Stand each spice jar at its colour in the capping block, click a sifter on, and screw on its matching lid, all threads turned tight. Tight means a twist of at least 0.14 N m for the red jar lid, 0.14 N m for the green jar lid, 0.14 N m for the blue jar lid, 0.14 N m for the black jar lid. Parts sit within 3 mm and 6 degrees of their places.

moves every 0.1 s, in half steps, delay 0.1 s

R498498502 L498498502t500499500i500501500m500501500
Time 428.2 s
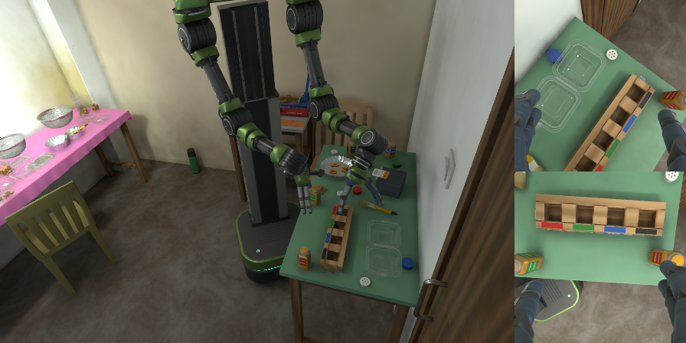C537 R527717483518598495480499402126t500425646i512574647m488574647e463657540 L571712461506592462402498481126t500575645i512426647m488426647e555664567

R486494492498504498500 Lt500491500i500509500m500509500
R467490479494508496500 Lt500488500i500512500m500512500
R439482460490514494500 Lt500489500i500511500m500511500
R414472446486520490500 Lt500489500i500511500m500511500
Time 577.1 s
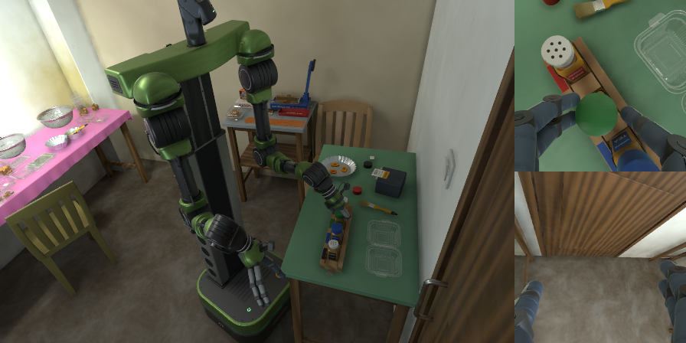C537 R488710383544572446464459416126t500425646i512574647m488574647e422709462 L559742483529592524552506415045t500532645i512469646m488469646e488710555

hold
L498500502500502500500t500499500
L498500502500504500500t500495500i500505500m500505500
L496500502500506502500
L496500502500508502500t500495500
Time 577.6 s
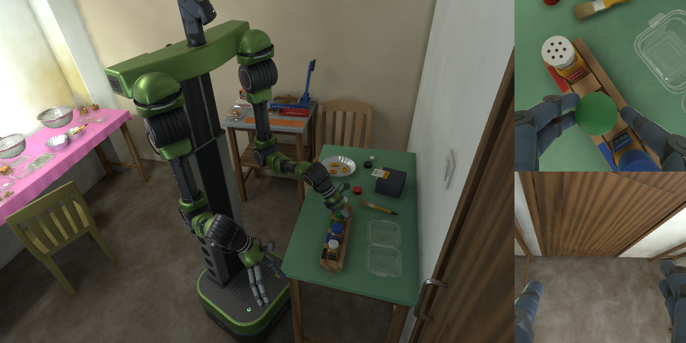C537 R488710383544572446464459416126t500425646i512574647m488574647e422709462 L559743483530592524551506414044t500531646i512470646m488469646e488710555

L496500502500516500500t500498500i500499500m500498500
L496500504500550500500t500496499i500503500m500503500
L496502506502590500500t500492498i500506499m500506499
L496500508500618500500t500489497i500510498m500509498
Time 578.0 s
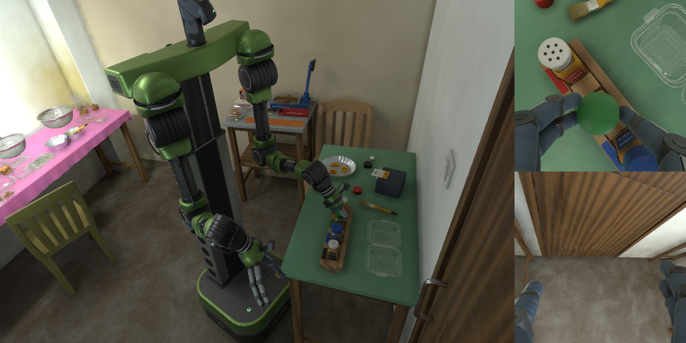C537 R488710383544572446464459416126t500425646i512574647m488574647e422709462 L559743483532592521541507409039t500527646i512471647m488471647e487710557

L496500508498628500500
L498498508498634500500t500489497i500511497m500509498
L500498506498638500500i500510498m500508498
L502498506498640500500
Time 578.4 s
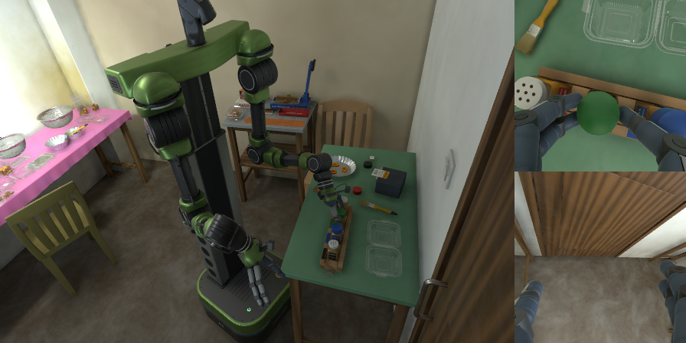C537 R488710383544572446464459416126t500425646i512574647m488574647e422709462 L558743484537593496470508405036t500526645i512473647m488473646e482709561

L502498506498636500500
L502498504498602502500
L502498502500558502500
hold
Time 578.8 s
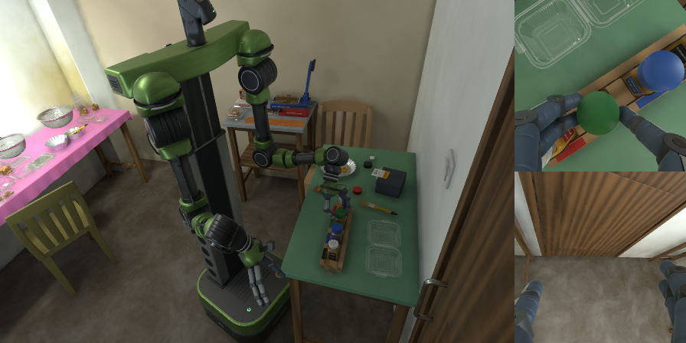C537 R488710383544572446464459416126t500425646i512574647m488574647e422709462 L558743484522592468410506457036t500526645i512473647m488473646e491710553

hold
hold
L498498500500500500500
hold
